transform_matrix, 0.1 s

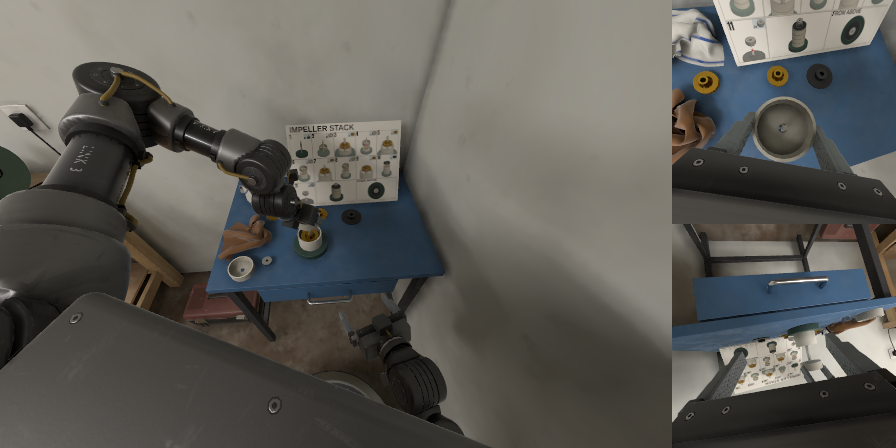R 346 19 870, 67 57 -47, -65 76 0, 110. L 525 246 949, 54 -3 -84, -5 -100 0, 76. Base. Head 18 50. Camera 123 24 1456, 61 20 -77, 31 -95 0
right matrix: -0.360 -0.647 0.672 0.346 -0.301 0.762 0.573 0.019 -0.883 0.004 -0.469 0.870; gripper: 0.110
left matrix: 0.839 -0.047 0.543 0.525 -0.039 -0.999 -0.025 0.246 0.543 0.000 -0.839 0.949; gripper: 0.076
base: 0.000 0.000 0.000
head: 0.313 0.874

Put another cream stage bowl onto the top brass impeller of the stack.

left matrix: 0.838 -0.048 0.543 0.525 -0.040 -0.999 -0.026 0.246 0.544 0.000 -0.839 0.943; gripper: 0.071
